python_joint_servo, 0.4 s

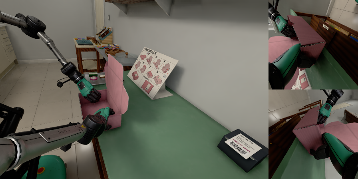R joints 72 55 -111 94 2 9 21, 492 -142 32, 58 15 -80, -2 99 17, 5, tips 16 41 122, 21 61 124, 4 61 125, -12 64 122, -27 66 109. L joints 70 49 -109 104 19 -22 -8, 480 109 23, 67 13 -73, 0 98 18, 4, tips 12 -44 124, 20 -63 124, 4 -62 124, -12 -60 121, -28 -61 109. Torso joints 317. Base. Camera 375 -544 457, 43 76 -49, 89 -44 9
right.servo_j([1.260, 0.965, -1.938, 1.647, 0.037, 0.162, 0.375])
right.gripper.move(0.005)
right.move_thumb(0.016, 0.041, 0.122)
right.move_index(0.021, 0.061, 0.124)
right.move_middle(0.004, 0.061, 0.125)
right.move_ring(-0.012, 0.064, 0.122)
right.move_little(-0.027, 0.066, 0.109)
left.servo_j([1.228, 0.861, -1.895, 1.812, 0.339, -0.385, -0.136])
left.gripper.move(0.004)
left.move_thumb(0.012, -0.044, 0.124)
left.move_index(0.020, -0.063, 0.124)
left.move_middle(0.004, -0.062, 0.124)
left.move_ring(-0.012, -0.060, 0.121)
left.move_little(-0.028, -0.061, 0.109)
torso.move(0.317)
base.move(0.000, 0.000, 0.000)

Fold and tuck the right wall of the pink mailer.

right.servo_j([1.197, 0.948, -1.894, 1.678, -0.014, 0.007, 0.290])
right.gripper.move(0.000)
right.move_thumb(0.019, 0.053, 0.118)
right.move_middle(0.005, 0.051, 0.121)
right.move_ring(-0.012, 0.059, 0.121)
right.move_little(-0.029, 0.061, 0.109)
left.servo_j([1.218, 0.855, -1.900, 1.788, 0.338, -0.375, -0.136])
left.gripper.move(0.000)
left.move_thumb(0.023, -0.076, 0.107)
left.move_index(0.020, -0.051, 0.120)
left.move_middle(0.004, -0.054, 0.121)
left.move_ring(-0.012, -0.057, 0.120)
left.move_little(-0.028, -0.061, 0.108)
